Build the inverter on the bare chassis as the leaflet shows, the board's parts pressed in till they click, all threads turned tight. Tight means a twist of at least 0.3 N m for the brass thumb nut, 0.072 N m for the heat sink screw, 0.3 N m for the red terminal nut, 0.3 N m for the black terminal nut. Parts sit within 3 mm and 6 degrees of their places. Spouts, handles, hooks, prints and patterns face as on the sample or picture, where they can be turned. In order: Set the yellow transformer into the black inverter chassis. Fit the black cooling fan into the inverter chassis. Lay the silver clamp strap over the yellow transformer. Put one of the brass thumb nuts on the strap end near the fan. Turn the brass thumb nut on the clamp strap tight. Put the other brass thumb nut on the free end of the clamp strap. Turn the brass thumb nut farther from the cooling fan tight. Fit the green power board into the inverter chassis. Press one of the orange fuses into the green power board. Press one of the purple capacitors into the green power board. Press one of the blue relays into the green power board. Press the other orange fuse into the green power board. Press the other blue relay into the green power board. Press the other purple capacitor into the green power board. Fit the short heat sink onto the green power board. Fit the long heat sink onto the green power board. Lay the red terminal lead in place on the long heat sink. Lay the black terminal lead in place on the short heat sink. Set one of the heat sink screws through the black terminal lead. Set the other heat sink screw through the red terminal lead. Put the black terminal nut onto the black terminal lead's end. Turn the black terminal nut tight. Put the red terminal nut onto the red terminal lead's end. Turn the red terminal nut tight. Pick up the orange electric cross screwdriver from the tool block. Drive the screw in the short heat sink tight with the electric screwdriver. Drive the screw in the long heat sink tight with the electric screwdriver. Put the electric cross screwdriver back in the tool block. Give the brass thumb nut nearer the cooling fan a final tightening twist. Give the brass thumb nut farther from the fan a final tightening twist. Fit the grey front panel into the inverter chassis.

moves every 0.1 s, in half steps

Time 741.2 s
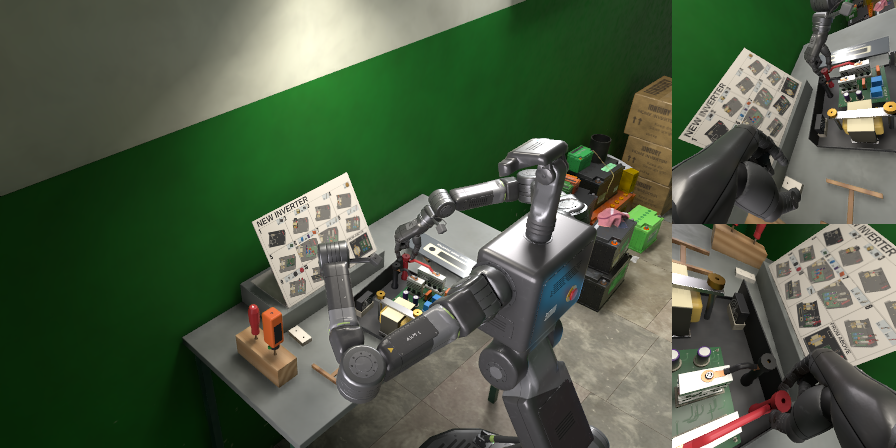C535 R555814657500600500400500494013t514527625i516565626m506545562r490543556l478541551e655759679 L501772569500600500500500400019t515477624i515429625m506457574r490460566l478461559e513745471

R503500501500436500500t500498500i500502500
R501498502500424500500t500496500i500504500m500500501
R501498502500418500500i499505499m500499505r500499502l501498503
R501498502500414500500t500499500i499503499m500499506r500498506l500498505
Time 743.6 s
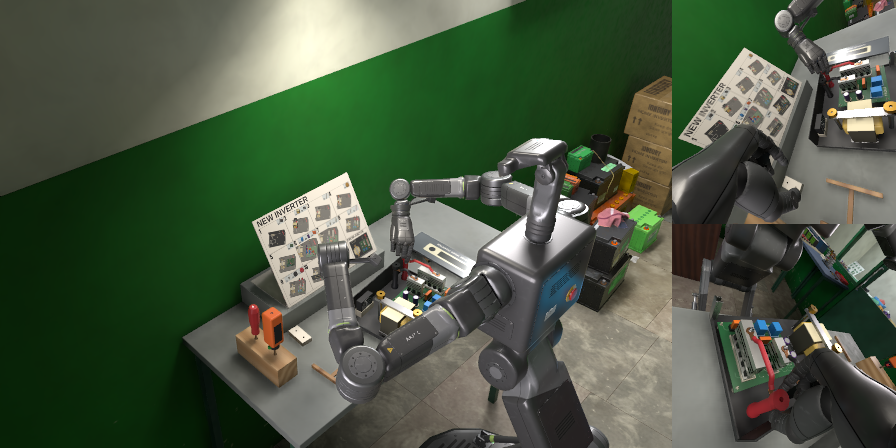C535 R555814657500600500499500400011t514527624i515563625m507544572r490540564l479539558e625757673 L501772569500600500500500400019t515477624i515429625m506457574r490460566l478461559e513745471

R504498500500584500500i501493498m500500497r500500497l501500497
R504498500500594500500t503511498i501491497m500500497r500500497e586502526
R504498500499594503500t504512497i501490497m500500497l501501498
R502498499499572503500t505514497i502488497m500500497r500500497l500500498
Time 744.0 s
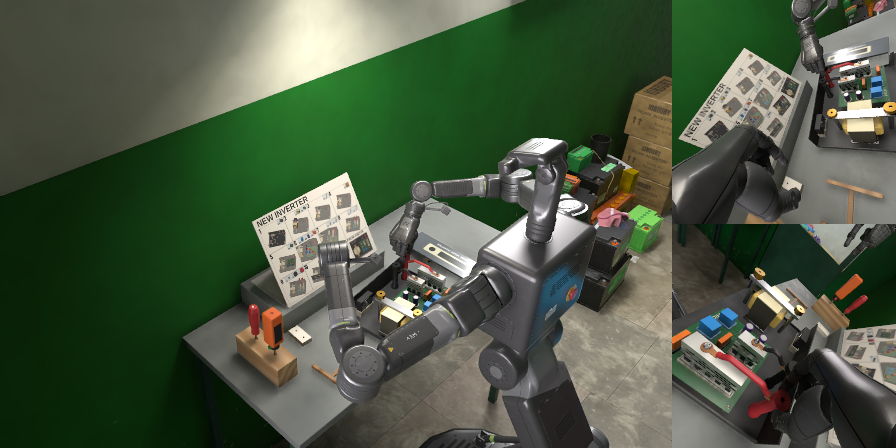C535 R555814657500600500438500421010t512529624i516563625m507544569r490540561l479540555e642758678 L501772569500600500500500400019t515477624i515429625m506457574r490460566l478461559e513745471

R502498499498546501500t506515496i502487496m500500497l500500498
R502498499500532500500t506516496i502487496m500500497r500501497l500500498
R502498499500500500500m500500497l500501498
Rt507516496m500500497r500501498l500501498
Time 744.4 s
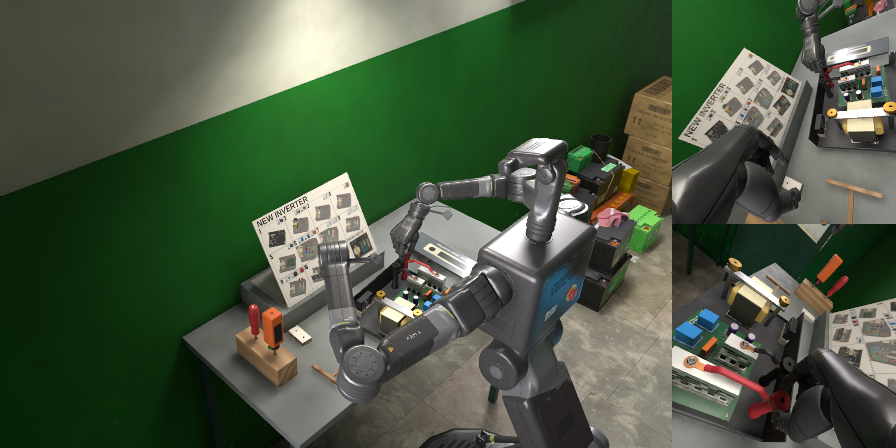C535 R555814657500600500429500429010t512528624i516563625m507544565r490541558l478540553e647758678 L501772569500600500500500400019t515477624i515429625m506457574r490460566l478461559e513745471

hold
R502498499t507516496m500501498r500501498l500501499
hold
Rt507515496
Rt503507498i500494498
R503496498500498500500t499500500i500501500m500499501r500499501
R503494498500492500500t500499500l500499500
